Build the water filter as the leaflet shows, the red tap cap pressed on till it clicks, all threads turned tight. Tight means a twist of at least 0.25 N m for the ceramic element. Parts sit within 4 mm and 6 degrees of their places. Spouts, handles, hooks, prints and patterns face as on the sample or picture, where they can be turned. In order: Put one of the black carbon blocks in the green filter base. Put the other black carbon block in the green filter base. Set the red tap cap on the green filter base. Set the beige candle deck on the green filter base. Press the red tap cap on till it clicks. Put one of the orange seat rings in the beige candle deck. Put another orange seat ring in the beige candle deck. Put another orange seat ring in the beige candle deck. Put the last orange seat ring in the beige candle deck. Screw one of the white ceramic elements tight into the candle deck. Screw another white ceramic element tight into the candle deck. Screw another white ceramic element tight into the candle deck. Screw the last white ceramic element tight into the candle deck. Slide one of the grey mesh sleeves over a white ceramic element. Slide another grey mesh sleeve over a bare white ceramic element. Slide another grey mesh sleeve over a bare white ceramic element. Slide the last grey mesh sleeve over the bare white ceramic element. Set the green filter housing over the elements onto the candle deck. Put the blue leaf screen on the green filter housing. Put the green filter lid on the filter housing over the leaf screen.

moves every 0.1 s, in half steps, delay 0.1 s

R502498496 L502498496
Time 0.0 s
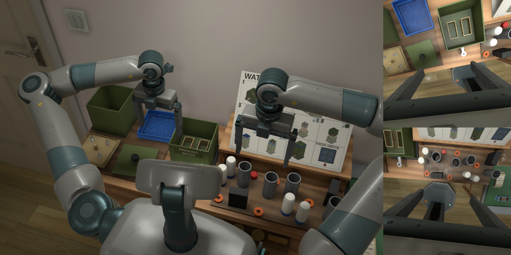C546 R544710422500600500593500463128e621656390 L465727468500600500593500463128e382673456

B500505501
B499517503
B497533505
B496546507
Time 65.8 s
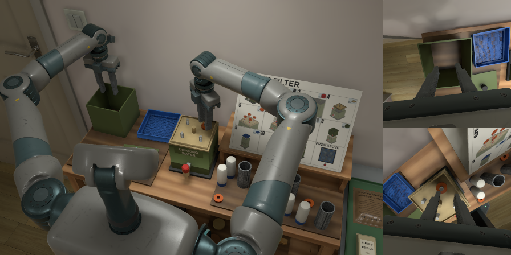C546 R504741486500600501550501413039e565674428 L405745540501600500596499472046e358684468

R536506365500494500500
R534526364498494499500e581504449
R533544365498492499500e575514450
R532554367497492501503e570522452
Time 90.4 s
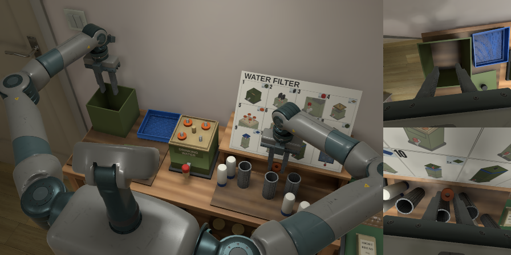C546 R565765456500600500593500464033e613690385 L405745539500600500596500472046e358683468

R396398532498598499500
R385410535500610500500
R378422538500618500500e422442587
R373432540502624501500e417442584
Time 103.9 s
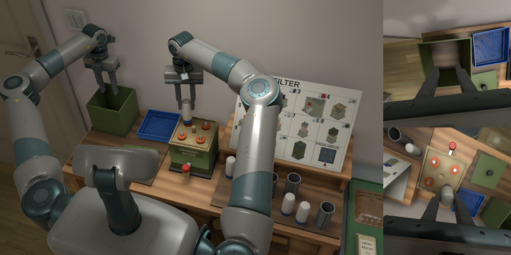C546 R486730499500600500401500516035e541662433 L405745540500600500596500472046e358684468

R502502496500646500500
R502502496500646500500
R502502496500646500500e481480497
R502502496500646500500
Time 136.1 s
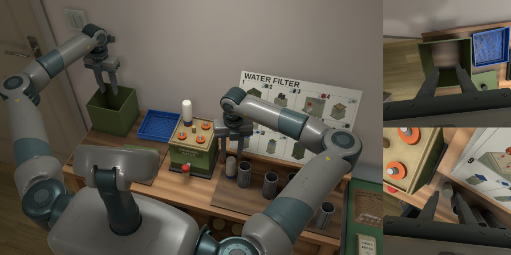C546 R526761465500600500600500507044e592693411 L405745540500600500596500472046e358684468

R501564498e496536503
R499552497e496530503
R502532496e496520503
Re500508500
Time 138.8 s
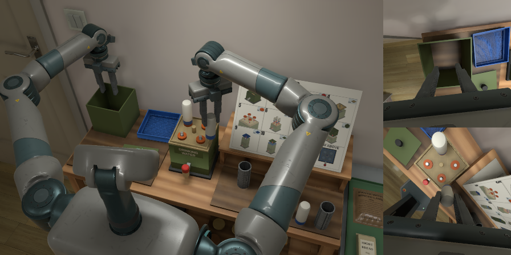C546 R506722473500600499591500541034e574671422 L405745540500600500596500472046e358684468

R399494533502452501500
R401508534502452501500
R410524530502458501500
R425534525502464501500
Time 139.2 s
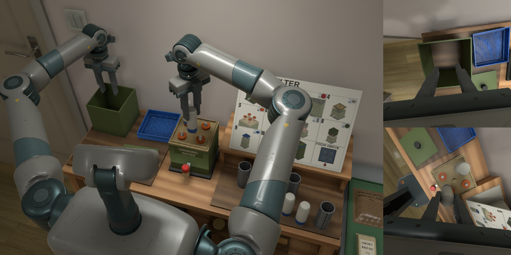C546 R490721479500600499577500564034e559669429 L405745540500600500596500472046e358684468

R451530514502476501500
hold
hold
hold
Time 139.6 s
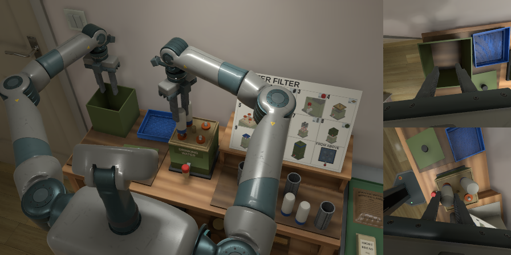C546 R482726482500600500568500573034e550672433 L405746540500600500596500472046e358684468

R500498496
hold
hold
hold
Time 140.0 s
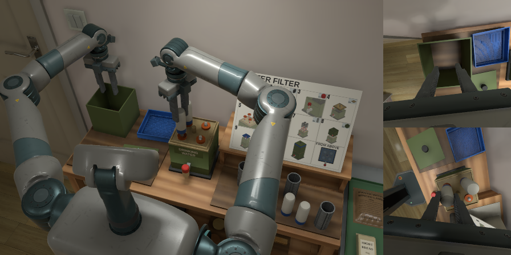C546 R481726482500600500568500573034e550673433 L405745540500600500596500472046e358684468

R502502496
R502508496
R501514498
R501518498
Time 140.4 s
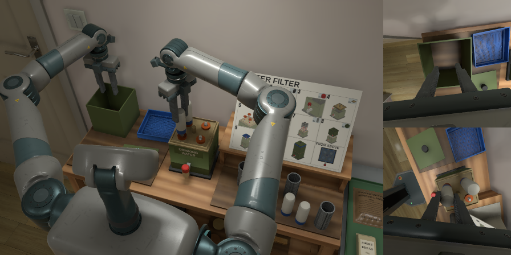C546 R481727482500600500568500573034e550673433 L405745540500600500596500472046e358684468

R501522498
R500522496
R500516496
hold
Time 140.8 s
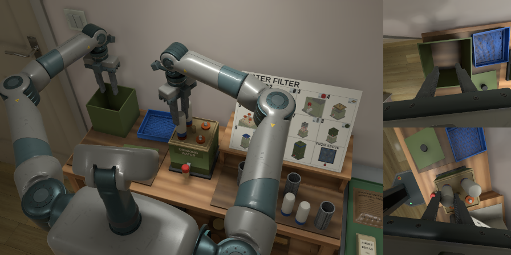C546 R481730482500600500568500573034e551675433 L405745540500600500596500472046e358684468

hold
hold
R502504496499546502504
R502504496499590502500
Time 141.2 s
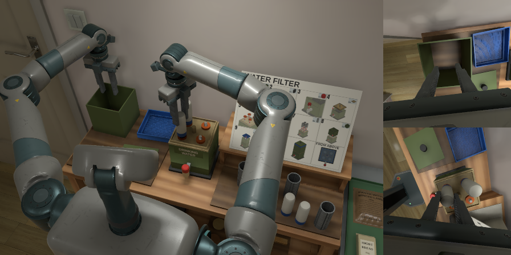C546 R481730482500600501568499573034e551675434 L405745540500600500596500472046e358684468

R502504496499626502500
R502504496499640502500e493486501
R502504496499646502500
R502504496500648500500
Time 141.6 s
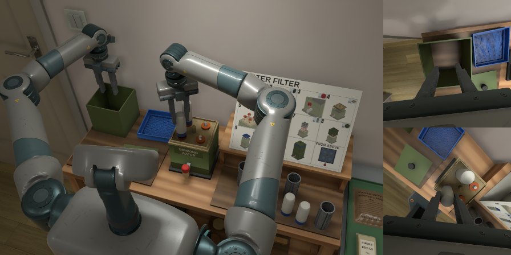C546 R481730482501600500598499518035e551673433 L405745540500600500596500472046e358684468

R502504496500650500500
R501504498500650500500
R501502498500650500500
R502502496500648500500
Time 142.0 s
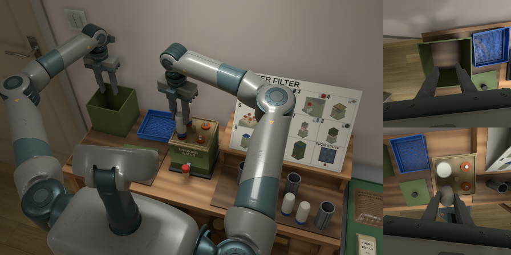C546 R481730482501600500581499441035e550670433 L405745540500600500596500472046e358684468

R502502496502648501500e496476495
R502502496500648500500
R502502496500650500500
R501502498500650500500
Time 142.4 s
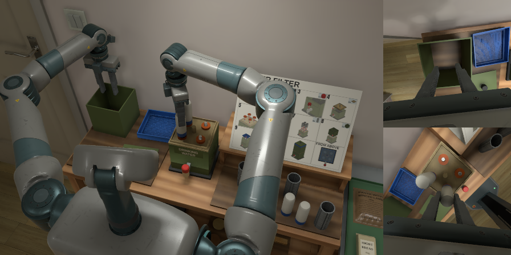C546 R481730482500600499514499401035e550667432 L405745540500600500596500472046e358684468

R502502496500650500500
R501502498501648498500
R502502496501648498500
R501502498501648498500e488470493
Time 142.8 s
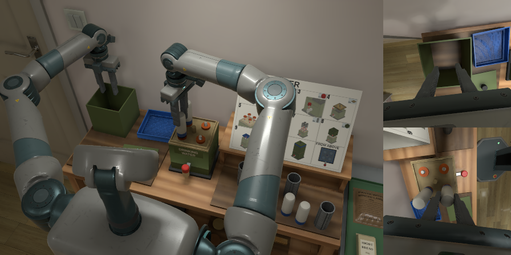C546 R481730482500600499438499422035e550663430 L405745540500600500596500472046e358684468

R502502496501648498500
R502502496501648498500
R502502496501650498500
R502502496500650500500
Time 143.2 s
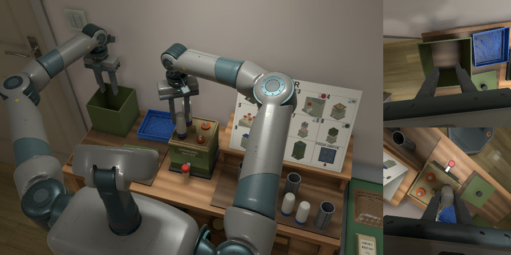C546 R481730482499600500401499490035e549657429 L405745540500600500596500472046e358684468

R502502496498650499500e475464491
R502502496498648499500
R502502496498648499500
R502502496498648499500
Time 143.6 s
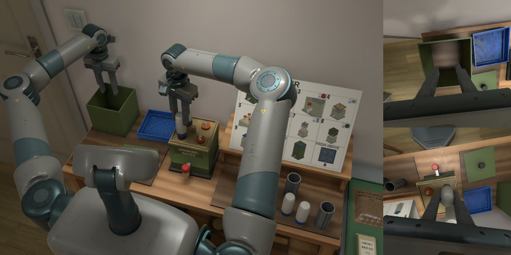C546 R481731482499600500424499565035e546651427 L405745540500600500596500472046e358684468

R502502496498650499500
R502502496498646499500
R502502496498628499500
R502502496498602499500
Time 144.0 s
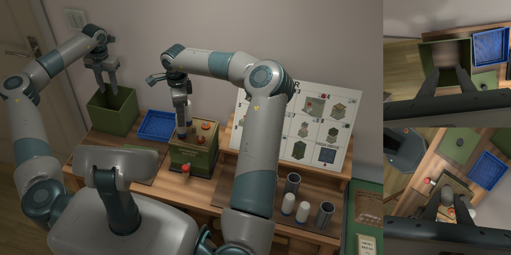C546 R481731482500600501493499600035e543644424 L405745540500600500596500472046e358684468

R502502496498566499500
R502502496498536499500
hold
hold
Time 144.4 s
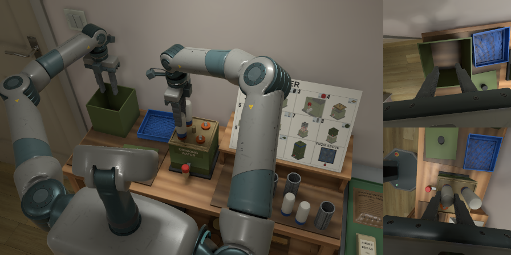C546 R481731482500600501529499596035e540641423 L405745540500600500596500472046e358684468

hold
hold
R502502496498490499510
R502502496498476499508
R502500496500440500500
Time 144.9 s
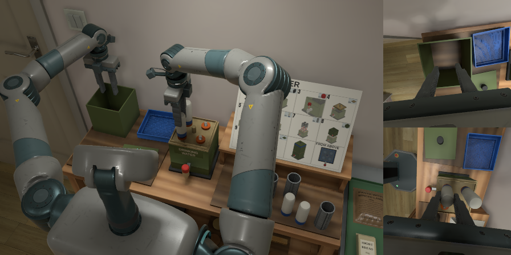C546 R481731482500600501530499596044e540640423 L405745540500600500596500472046e358684468

R501496498500404500500
R502496496500376500500
R502496496499362502500
R502498496499358502500
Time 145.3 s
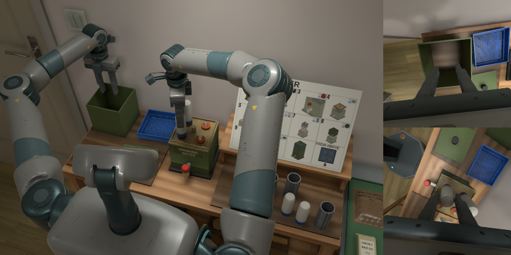C546 R481731482500600500487500599043e542644425 L405745540500600500596500472046e358684468

R502498496500356500500
R499498497500356500500
R499496497500356500500
R502496496500356500500
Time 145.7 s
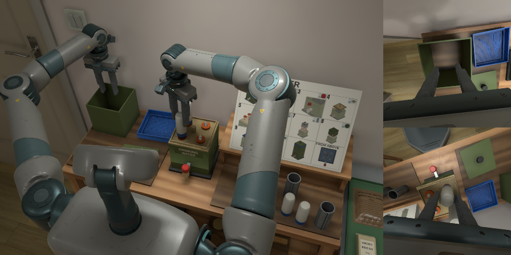C546 R481731482500600500421500562043e546651427 L405745540500600500596500472046e358684468

R502496496500356500500e509536512
R502498496500356500500
R502498496499356502500
R502500496499356502500
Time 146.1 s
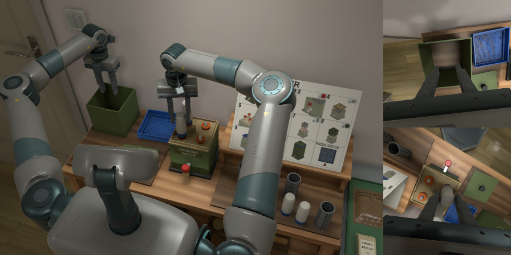C546 R481730482500600500401500488043e548657429 L405745540500600500596500472046e358684468

R502500496499358502500
R502498496502358501500
R500498496502356501500
R502498496500356500500
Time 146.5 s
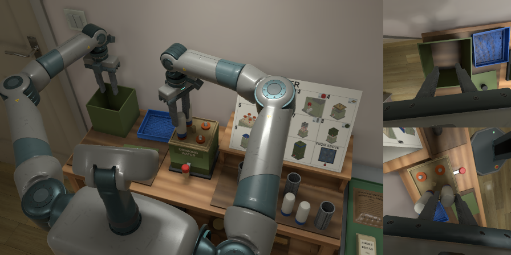C546 R481731482500600499438500421043e550662430 L405745540500600500596500472046e358684468

R501498498500356500500e495526509
R501498498500356500500
R501498498500356500500
R502498496500356500500
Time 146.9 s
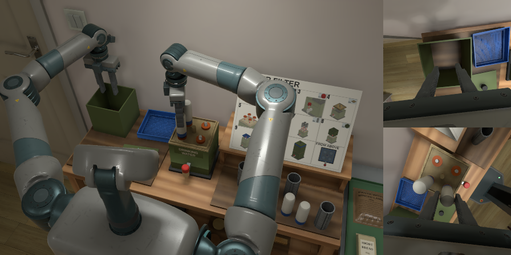C546 R481731482500600500512500401043e550667431 L405745540500600500596500472046e358684468

R502498496500356500500
R502500496500356500500
R502498496500364500490
R502498496500406500500
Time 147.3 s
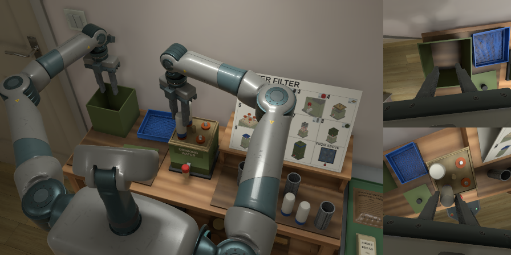C546 R481731482500600500579500439043e551670432 L405745540500600500596500472046e358684468

R500498496500460500500
R500498496500530500500
R500500496500584500500e494486499
R502500496500620500500
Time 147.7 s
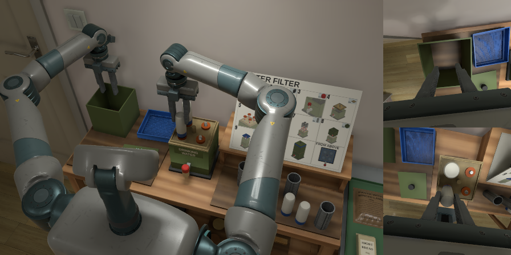C546 R481731482500600500595500469035e551672433 L405745540500600500596500472046e358684468

R502500496500636500500
R502500496500640500500
R500502496500642500500
R502502496500642500500
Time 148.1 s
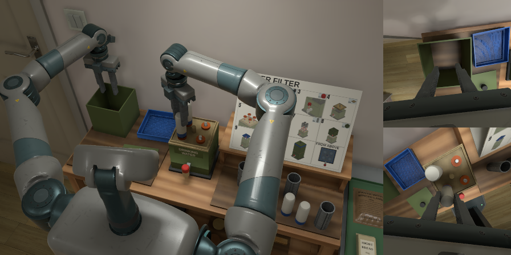C546 R481731482500600500554500416035e550669432 L405745540500600500596500472046e358684468

R499502497500644500500
R499502497500644500500
R501502498500644500500e491476495
R501502498500642500500
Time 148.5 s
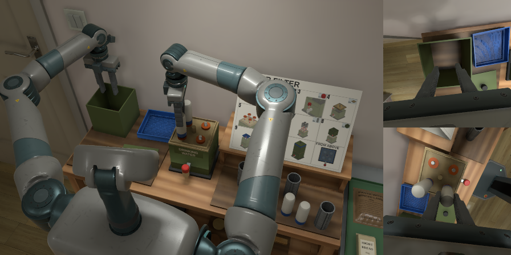C546 R481731482500600500479500402035e550665431 L405745540500600500596500472046e358684468

R501502498500642500500
R501502498500642500500
R501502498500644500500
R501502498500644500500
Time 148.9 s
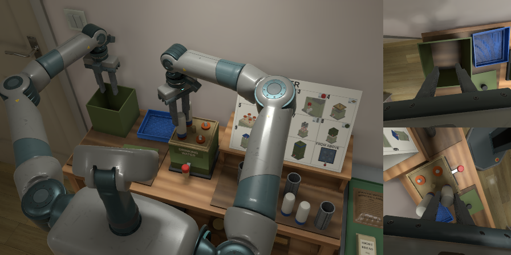C546 R481731482500600500416500445035e549661430 L405745539500600500596500472046e358684468

R501502498500644500500e483468493
R501502498500642500500
R501502498500642500500
R501502498500642500500
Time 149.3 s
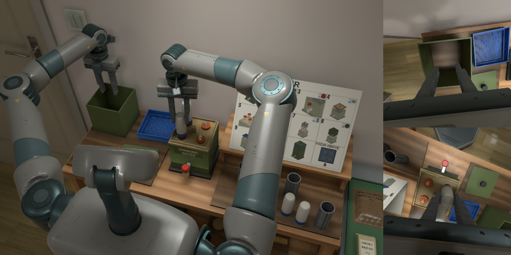C546 R481731482500600500402500520035e548655428 L405745540500600500596500472046e358684468

R501502498500644500500
R501502498500644500500
R501502498500644500500
R504502497500642500500
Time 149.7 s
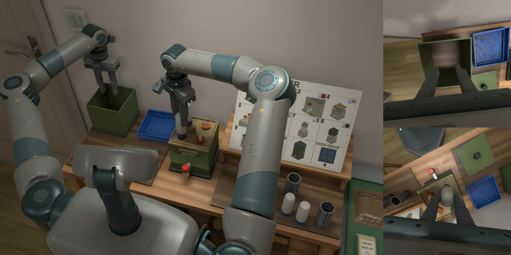C546 R481731482499600500445500583035e545649426 L405745540500600500596500472046e358684468

R504502497500640500493
R504502497498622499500
R502502496498600499500
R502502496498564499500
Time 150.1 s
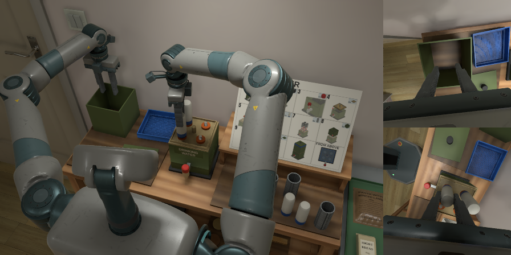C546 R481731482499600500517500599035e542643424 L405745540500600500596500472046e358684468

hold
hold
R502502496498504499500
hold
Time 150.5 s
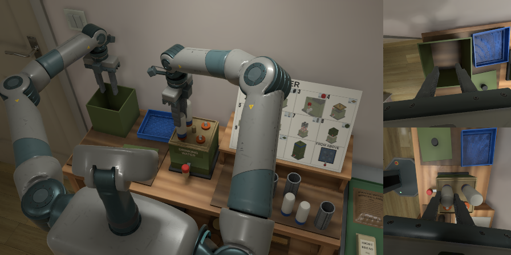C546 R481731482500600501543500590035e540641423 L405745540500600500596500472046e358684468

hold
hold
hold
R502502496500490500510
R502502496500474500509
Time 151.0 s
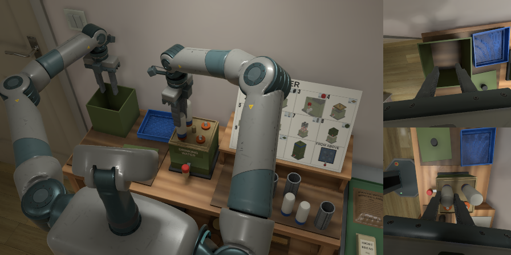C546 R481731482500600501544500590035e540641423 L405745540500600500596500472046e358684468

R502500496498436499500
R502496496500398500500
R502496496500370500500
R502496496500358500500e520542518
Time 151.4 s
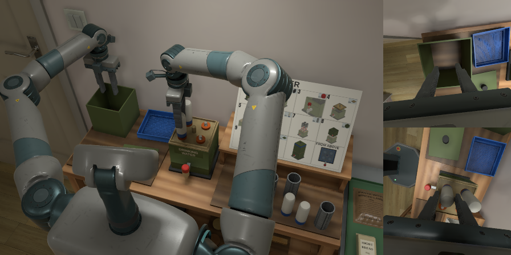C546 R481731482500600500510500600044e541643424 L405745540500600500596500472046e358684468

R502496496500354500500
R502496496500352500500
R499498497500352500500
R502498496500352500500
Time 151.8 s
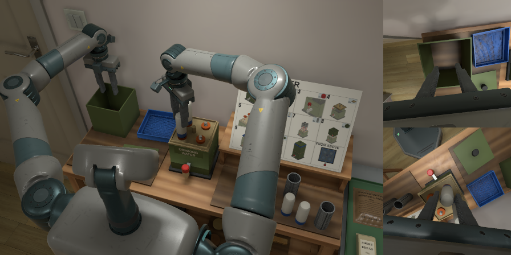C546 R481731482500600500436500576044e545649426 L405745540500600500596500472046e358684468

R502498496500352500500
R502496496502352501500
R502498496499352502500
R502498496499352502500
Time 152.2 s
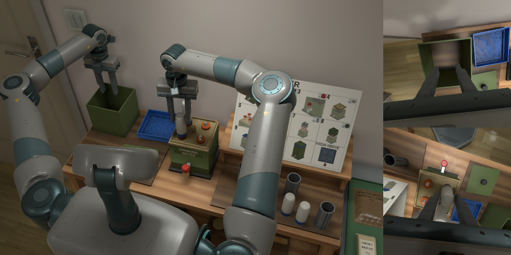C546 R481731482500600500400500506044e548656429 L405745540500600500596500472046e358684468

R502498496500352500500
R499498497500352500500e501532510
R502498496500352500500
R500498496500352500500
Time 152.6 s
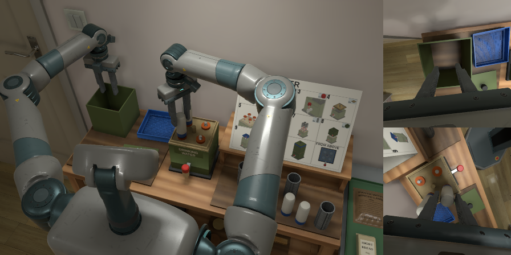C546 R481731482500600500427500432044e549662430 L405745540500600500596500472046e358684468

R502500496499352502500
R501498498499352502500
R502498496500352500500
R502498496500350500500
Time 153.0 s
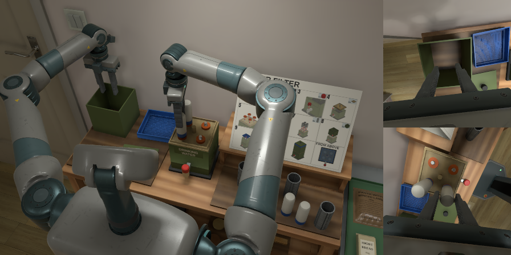C546 R481731482500600499499499400044e550666431 L405745540500600500596500472046e358684468

R502498496500350500500
R502500496500352500500e496522507
R501498498500352500500
R502498496500360500489
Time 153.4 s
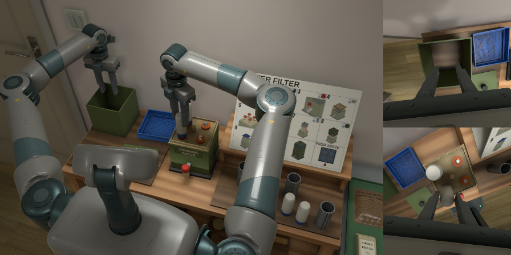C546 R481731482500600500572500430044e550670432 L405745540500600500596500472046e358684468

R500498496500402500500
R502498496500458500500
R502498496500528500500
R502500496500584500500
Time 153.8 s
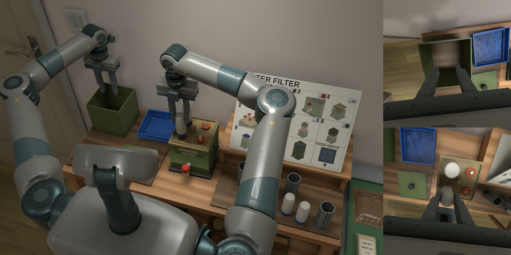C546 R481731482500600500596500472035e551672433 L405745540500600500596500472046e358684468

R502500496500620500500
R502500496500636500500
R502500496500640500500e496480495
R502500496500642500500
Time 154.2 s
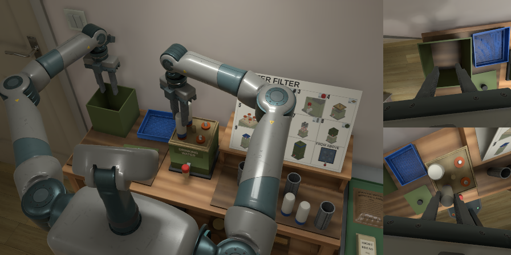C546 R481731482500600500562500422035e551670433 L405745540500600500596500472046e358684468

R502502496500644500500
R501502498500644500500
R499502497500644500500
R501502498500642500500
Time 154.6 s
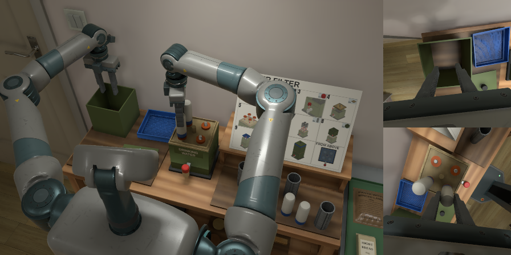C546 R481731482500600500489500401035e550667431 L405745540500600500596500472046e358684468

R501502498500642500500
R501502498500642500500
R501502498501644498500e490472492
R501502498501644498500
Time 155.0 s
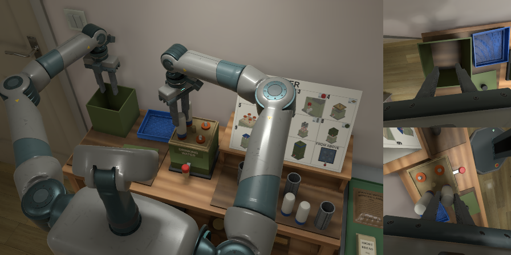C546 R481731482500600500423499437035e550663431 L405745540500600500596500472046e358684468

R501502498500644500500
R501502498500642500500
R501502498500642500500
R501502498501642498500e480466491
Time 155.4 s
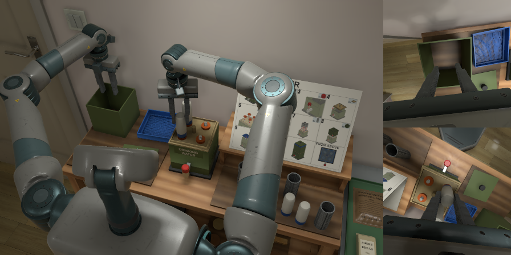C546 R481731482499600500400499510035e549658429 L405745540500600500596500472046e358684468

R502502496500642500500
R502502496500642500500
R502502496498644499500
R502502496498644499500
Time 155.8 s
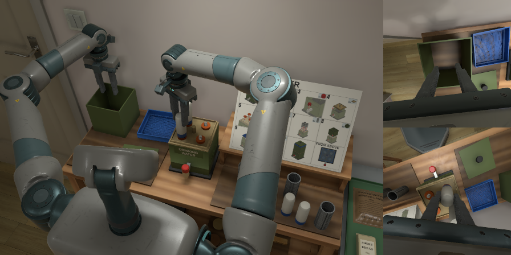C546 R481731482499600500436499577035e547652427 L405745540500600500596500472046e358684468

R502502496498644499500
R502502496499640497493
R502502496499622497500
R502502496498598499500
